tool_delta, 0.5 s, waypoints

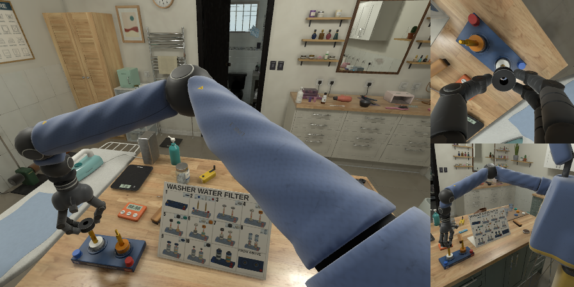R -470 615 468, 0 100 0, -86 0 -51, 39, tips 0 -30 177, 15 32 178, -15 31 178. Base. Camera 787, 0 51 86, 100 0 0

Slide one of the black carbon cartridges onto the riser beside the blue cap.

R499500567499499500485t500510498i500491498m500494498 B500500500
